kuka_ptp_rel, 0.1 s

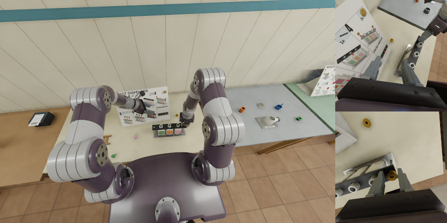R joints 0 29 34 105 0 12 -166, 386 -191 976, 0 0 -100, -23 -97 0, 36. L joints 0 15 56 76 69 44 50, 486 46 1075, 19 -64 -74, -96 -29 1, 56. Torso joints 851. Base. Camera 14 -10 1716, 56 -8 -82, -14 -99 0

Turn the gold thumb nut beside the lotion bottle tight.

R: PTP_REL {A1 0.14, A2 0.00, A3 -0.03, A4 0.00, A5 -0.16, A6 0.10, A7 -0.33}
R: GRIP(0.2)
